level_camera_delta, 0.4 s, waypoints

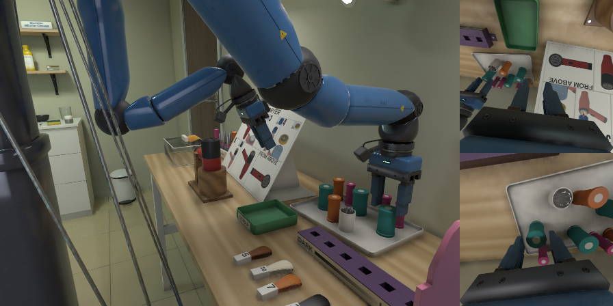R 359 300 606, 0 100 -1, -45 1 89, 51. L 98 185 779, 43 90 5, -26 7 96, 30. Base. Camera 377, -1 26 97, 100 3 0

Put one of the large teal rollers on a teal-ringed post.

R500516500500500500485 L500500500 B500500500
